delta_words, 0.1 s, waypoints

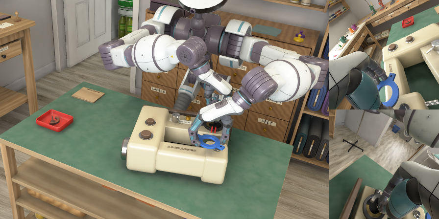R 248 705 1189, -1 100 1, 94 1 -34, 0, tips 21 47 153, 25 68 155, 9 56 78. L 206 707 1004, -1 100 0, 99 1 11, 65, tips 21 -12 153, 34 -97 155, 9 -97 155. Base. Camera 874, 4 52 86, 100 -8 0

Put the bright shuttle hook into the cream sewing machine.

R right 3 down 12 near 2 tipaway 0 open 1t501508497i501491497m500500500 L left 1 away 1 ccw 1 close 15t500488500i499506500m500506499 B500500500
